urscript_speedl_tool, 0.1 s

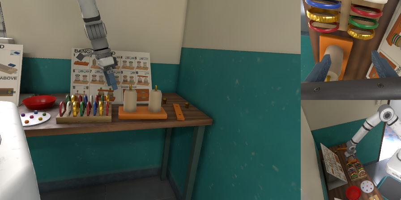R -157 173 695, 25 96 9, -46 4 89, 77. Base. Camera 302, 2 32 95, 100 -7 0

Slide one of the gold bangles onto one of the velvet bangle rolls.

speedl(in_tool([0.075, 0.069, 0.048, 0.10, -0.12, 0.66]), a=5)
rq_move(77)
set_base([0.000, 0.000, 0.00])
